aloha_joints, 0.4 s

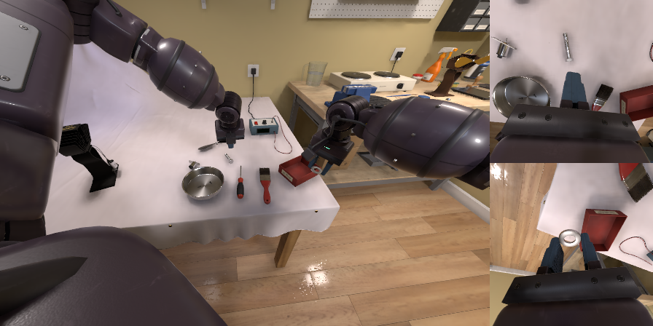R joints 110 27 -74 76 -95 83 -102, 707 108 141, 3 8 -100, 8 99 8, 32. L joints -33 134 34 109 81 -50 -78, 646 423 127, 25 27 -93, 73 -69 0, 0. Torso joints 128. Camera 271 53 473, 59 47 -65, 63 -78 0
[-0.583, 2.339, 0.592, 1.896, 1.416, -0.878, -1.366, 0.00, 1.914, 0.464, -1.293, 1.327, -1.664, 1.452, -1.786, 0.34, 0.128]

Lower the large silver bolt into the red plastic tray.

[-0.739, 2.370, 0.654, 1.661, 1.792, -0.836, -1.592, 0.46, 1.913, 0.463, -1.294, 1.327, -1.665, 1.451, -1.786, 0.00, 0.128]
